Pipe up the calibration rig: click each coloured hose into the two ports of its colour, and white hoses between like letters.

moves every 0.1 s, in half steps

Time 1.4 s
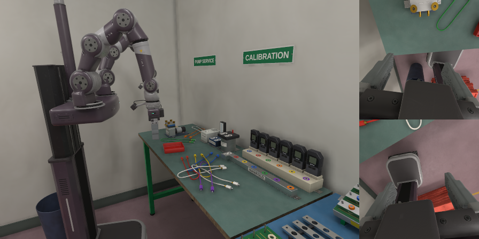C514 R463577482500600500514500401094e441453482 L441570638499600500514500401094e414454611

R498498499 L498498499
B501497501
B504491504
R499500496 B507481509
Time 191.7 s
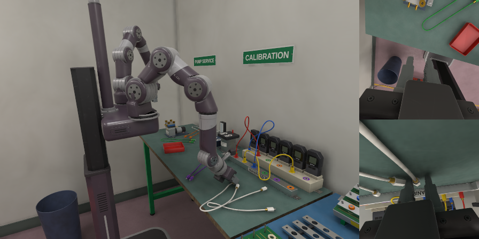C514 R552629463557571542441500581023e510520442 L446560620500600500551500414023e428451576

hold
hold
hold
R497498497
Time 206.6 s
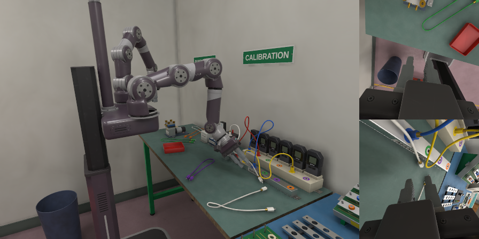C514 R568615470562570464566429476023e529506490 L446560620500600500551500414023e427452576

R528526480492492491500
R511508493
hold
hold
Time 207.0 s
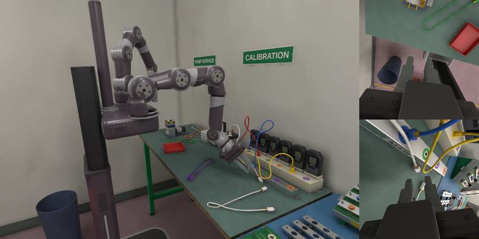C514 R572619467566566464564425480023e530511488 L446560620500600500551500414023e427452576

hold
R498500499
R501502498500500500496 Le496510492
R508510496
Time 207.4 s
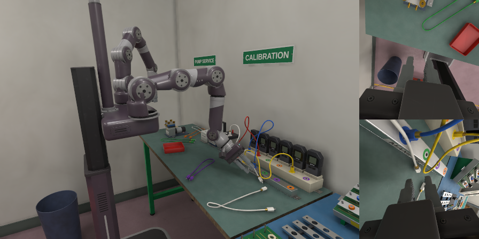C514 R572619467566566464564425481019e530512488 L446561620500600500551500414023e427452575

R513518492
R516522489501502498500
R516524489499502497500
R522524490
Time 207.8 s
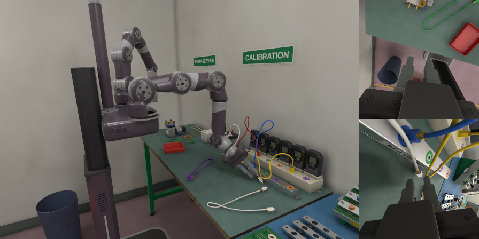C514 R576625465566565463563425480019e531517486 L446560620500600500551500414023e427453575

R524524491
R521518492
R515512494
R508508496
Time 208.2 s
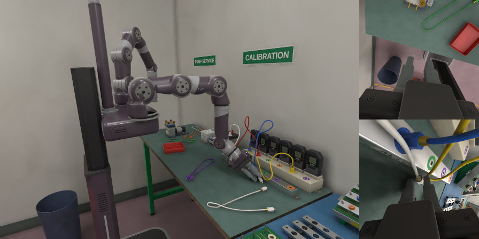C514 R580628464566565463563425480019e532522484 L446560620500600500551500414023e427453575

R509506499
hold
hold
hold
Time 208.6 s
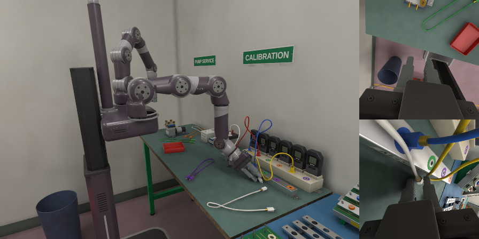C514 R580628464566565463563425480018e532523484 L446560620500600500551500414023e427453575

R503502497
R499502496
R502504494
R502506492
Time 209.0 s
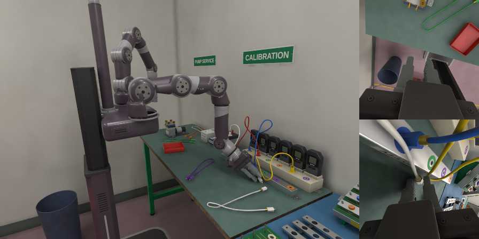C514 R580628464567565463563425480019e532522483 L446560620500600500551500414023e427453575

R504508493
hold
hold
hold
R501502496
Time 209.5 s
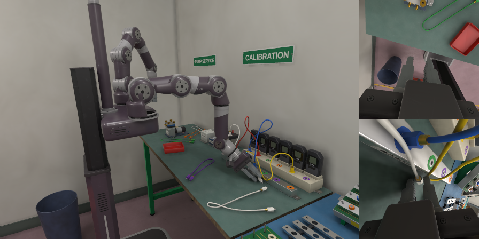C514 R580628464567565464563425480018e532523483 L446560620500600500551500414023e427453575

R499496497
R501496496
R506496494
R506498494
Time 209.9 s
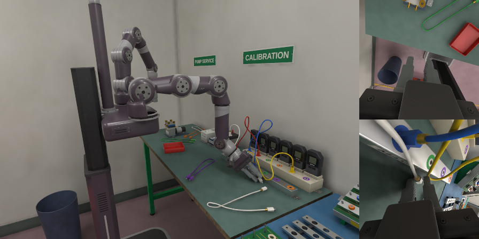C514 R580628463566565463563425480019e532522483 L446560620500600500551500414023e427453575

R505498497
hold
hold
hold
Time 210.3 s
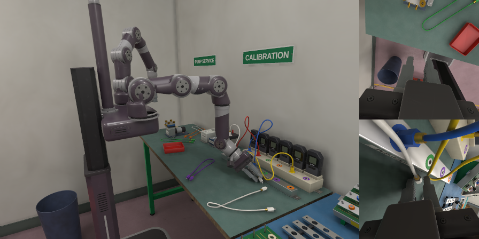C514 R580628463566565463563425480019e532522483 L446560620500600500551500414023e427453575

R503498499500500500481
hold
hold
hold
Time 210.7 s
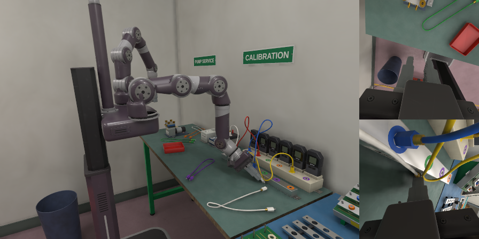C514 R581628463566565463563425481000e532522483 L446560620500600500551500414023e427453575

R496500499
R487494496
R475488494499498502500
R460484500491494514500
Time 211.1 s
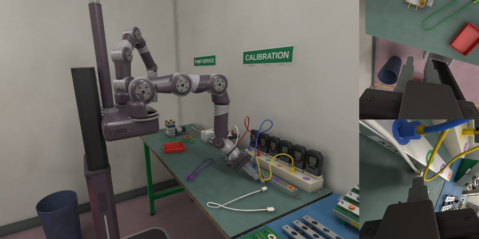C514 R577626462565566463565426482000e532520483 L446560620500600500551500414023e427453575

R456480507481490527500
R456482513473486537500
R460486519469484543500
R464490520466484546500
